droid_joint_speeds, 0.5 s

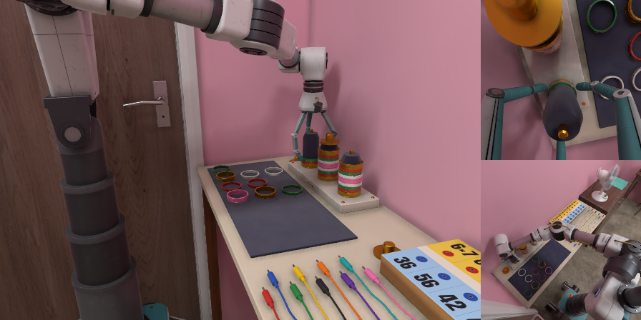R joints 77 -4 -99 55 83 -76 -74, 647 109 59, 0 0 -100, -71 71 0, 65, tips 0 -38 199, 34 20 199, -34 20 199. Torso joints 428. Base. Camera 170 -869 416, 23 92 -32, 97 -25 -4

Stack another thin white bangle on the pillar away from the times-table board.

[0.17, 0.10, 0.10, 0.24, 0.06, -0.17, 0.10, 0.63, 0.000, -0.001, 0.002, -0.002, -0.003, 0.000, 0.002, -0.001, 0.000, 0.000, 0.000, 0.000, 0.000]
